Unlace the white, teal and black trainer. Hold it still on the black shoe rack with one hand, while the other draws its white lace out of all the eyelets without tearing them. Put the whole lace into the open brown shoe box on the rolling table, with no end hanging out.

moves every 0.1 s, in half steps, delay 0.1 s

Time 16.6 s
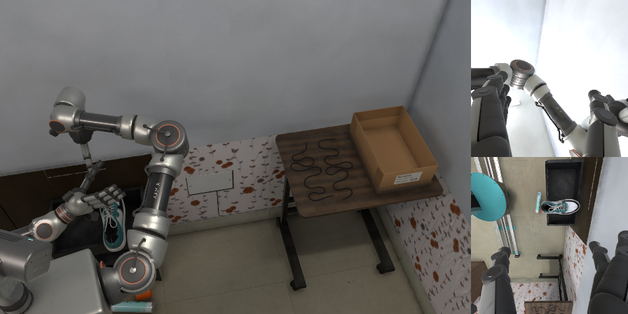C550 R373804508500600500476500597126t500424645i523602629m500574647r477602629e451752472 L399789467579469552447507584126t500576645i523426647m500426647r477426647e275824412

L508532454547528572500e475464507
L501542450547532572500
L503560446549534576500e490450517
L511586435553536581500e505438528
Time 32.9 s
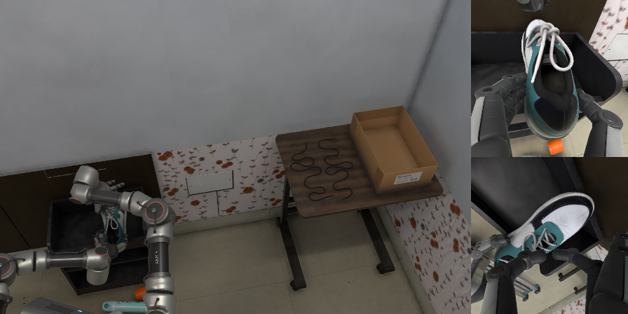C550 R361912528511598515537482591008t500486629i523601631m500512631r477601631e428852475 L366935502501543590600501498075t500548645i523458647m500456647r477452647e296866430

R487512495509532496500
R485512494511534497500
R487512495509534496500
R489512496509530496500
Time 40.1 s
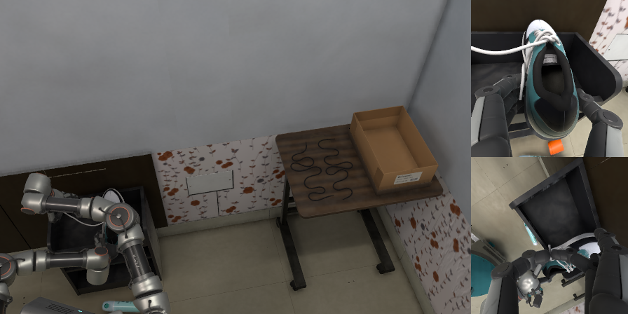C550 R323895507505599515525484595000t500492628i523578645m500509630r477578645e399845467 L366935502501543590600501498075t500548645i523458647m500456647r477453647e296866430

Rt500494500i500517488m500503500r500517488
Rt500495501i500513490m500504501r500513490
Rm500503501
hold
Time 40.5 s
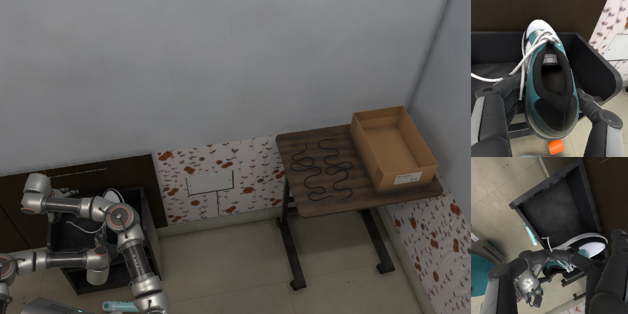C550 R323895507505599515525484595006t500487629i523598633m500511630r477598633e399845467 L366935502501543590600501498075t500548645i523458647m500456647r477453647e296866430

hold
R512506502498494499500
R531512506496486500500
R551518508496478500500
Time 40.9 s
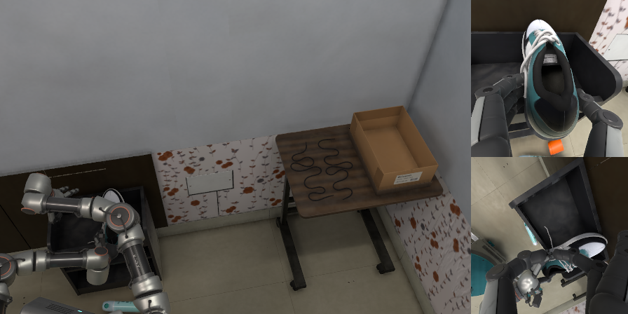C550 R325896508505599514522485596009t500486629i523602629m500512631r477602629e403846469 L366935502501543590600501498075t500548645i523458647m500456647r477453647e296866430

R564522509493472501500
R572526511491468500500e580510522
R574528512491468500500
R575528510491468500500
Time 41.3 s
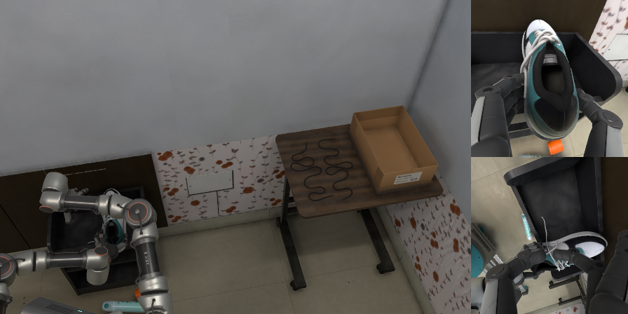C550 R339901510502599510500490599009t500486629i523602629m500512631r477602629e420848474 L366935502501543590600501498075t500548645i523458647m500456647r477453647e296866430

R575528510491468500500
R574526512491468500500
R572528511492468498500
R571528512492468498500e559516501
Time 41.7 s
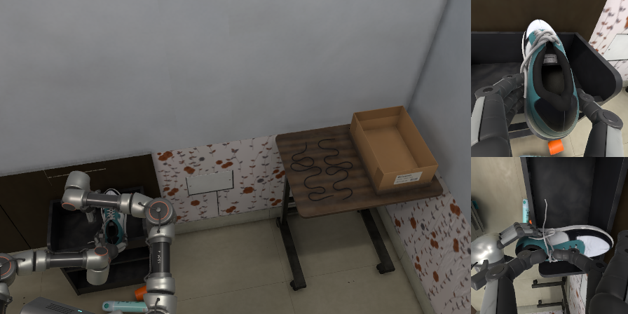C550 R353906512500600505479495598009t500486629i523602629m500512631r477602629e432852476 L366935502501543590600501498075t500548645i523458647m500456647r477453647e296866430

R569526511491470500500e557512497
R558520507493474501500
R543516506496482500500
R523510504498490499500
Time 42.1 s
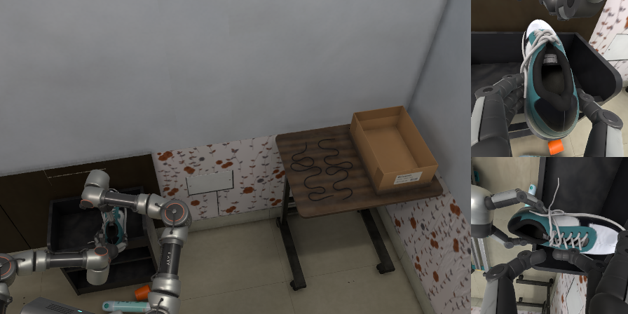C550 R368912514500600499457500590009t500486629i523602629m500512631r477602629e445856475 L366935502501543590600501498075t500548645i523458647m500456647r477453647e296866430

hold
hold
R497500501498512499500
R496502500498526499500
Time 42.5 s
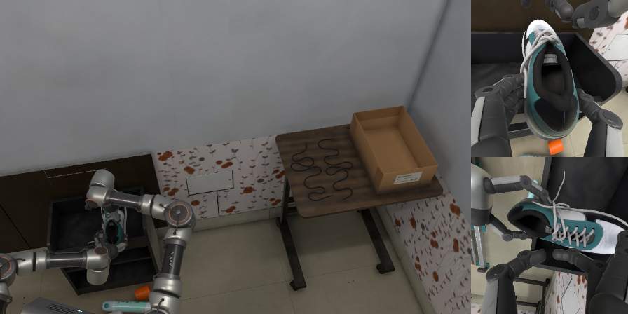C550 R371913514500600499453501588009t500486629i523602629m500512631r477602629e447857475 L366935502501543590600501498075t500548645i523458647m500456647r477453647e296866430

R494504499500532500500
R494504499501534498500
R491504500501534498500
R491502500500534500500
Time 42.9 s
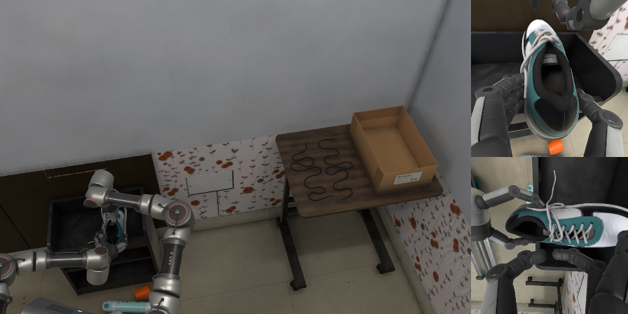C550 R370914514501600498474502596009t500486629i523602629m500512631r477602629e446857475 L366935502501543590600501498075t500548645i523458647m500456647r477453647e296866430

R494502499500534500500
R496504500500534500500e496492500
R493504501500534500500
R493504501500534500500
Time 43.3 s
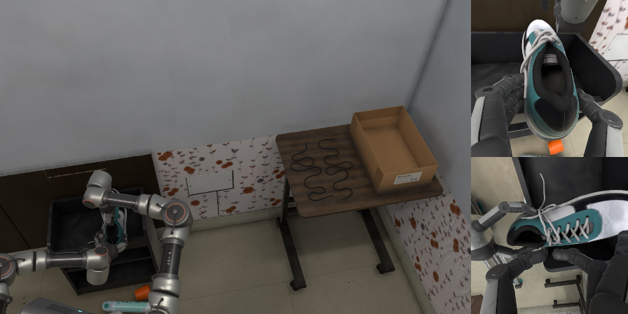C550 R368915514501600498500502600009t500486629i523602629m500512631r477602629e444856476 L366935502501543590600501498075t500548645i523458647m500456647r477453647e296866430

R494504499501534498500
R496504500501532498500
R496508500500522500500
R497514501500512500500
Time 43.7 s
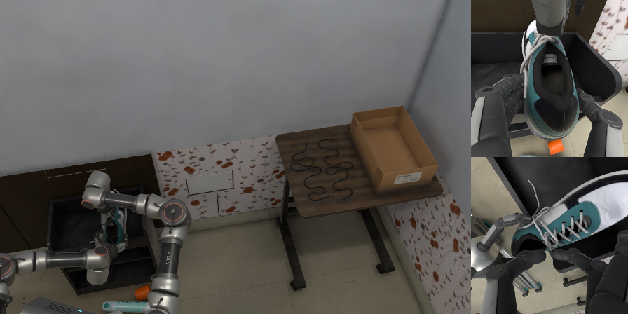C550 R367915514501600498526501597009t500486629i523602629m500512631r477602629e443856476 L366935502501543590600501498075t500548645i523458647m500456647r477453647e296866430

R500518500
R500520500
R500512500
hold
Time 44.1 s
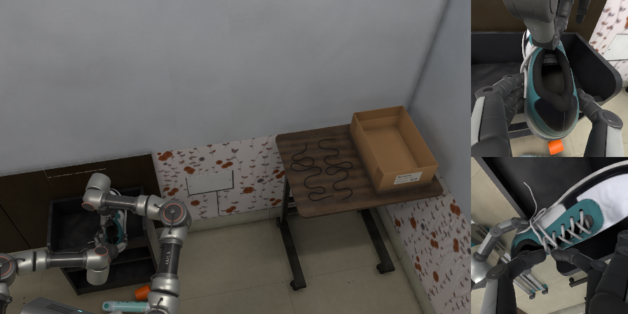C550 R367919514501600498531501595008t500486629i523602629m500511629r477602629e443857476 L366935502501543590600501498075t500548645i523458647m500456647r477453647e296866430

hold
Rm500501503
Rt500504500m500499503
Rt500506500m500497502
Rm500497502
Rt500505499m500501501
